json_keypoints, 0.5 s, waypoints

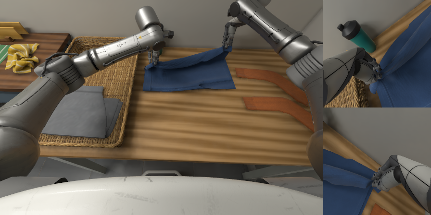R 799 -342 889, -26 0 -96, 96 0 -26, 0, tips 17 40 135, 26 54 136, 10 56 136, -11 52 132. L 706 32 856, -24 0 -97, -97 1 24, 0, tips 17 -42 134, 25 -58 136, 6 -58 136, -11 -51 131. Base. Head 0 58. Camera 126 -2 1346, 52 0 -85, 0 -100 0
{"right": {"points": [830.7, -342.6, 1004.9, 789.5, -342.1, 891.8, 808.7, -342.0, 886.5], "thumb": [16.8, 40.1, 134.8], "index": [25.6, 54.1, 135.7], "middle": [9.6, 55.9, 136.1], "ring": [-11.1, 51.6, 131.6]}, "left": {"points": [734.6, 32.2, 972.9, 695.9, 32.4, 858.9, 715.3, 32.3, 854.0], "thumb": [17.2, -42.3, 133.7], "index": [25.5, -58.4, 136.0], "middle": [5.8, -57.9, 136.0], "ring": [-11.1, -50.9, 131.4]}, "base": [0.0, 0.0, 0.000], "head": [0.002, 1.014]}

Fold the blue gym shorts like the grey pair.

{"right": {"points": [847.5, -342.3, 960.6, 800.7, -342.0, 849.7, 819.8, -342.0, 843.5], "thumb": [22.7, 84.0, 110.8], "index": [18.5, 29.2, 122.8], "middle": [5.6, 42.6, 128.6], "ring": [-11.1, 51.8, 131.6]}, "left": {"points": [749.0, 32.4, 947.8, 702.4, 32.9, 836.8, 721.4, 32.8, 830.6], "thumb": [22.2, -80.8, 112.0], "index": [19.5, -32.6, 123.0], "middle": [5.2, -43.4, 128.0], "ring": [-11.1, -51.0, 131.4]}, "base": [-0.6, 0.0, 0.000]}
